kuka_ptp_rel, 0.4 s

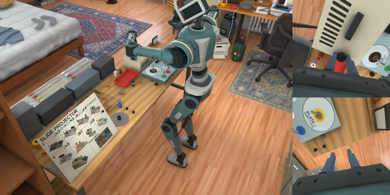R joints 70 85 -75 101 -93 85 -64, 390 -474 152, 0 -1 -100, 99 -17 0, 38. L joints 86 11 -97 70 89 -81 163, 523 20 120, -1 0 -100, -97 -23 1, 28. Torso joints 444. Base. Camera -457 1410 1201, 39 -63 -67, -85 -52 -1

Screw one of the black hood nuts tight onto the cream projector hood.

R: PTP_REL {A1 -0.09, A2 -0.02, A3 -0.08, A4 -0.02, A5 -0.05, A6 -0.17, A7 0.01}
L: PTP_REL {A1 0.03, A2 -0.23, A3 -0.27, A4 -0.11, A5 0.08, A6 0.02, A7 -32.65}
L: GRIP(25.2)
SET_torso({t1 1.1})
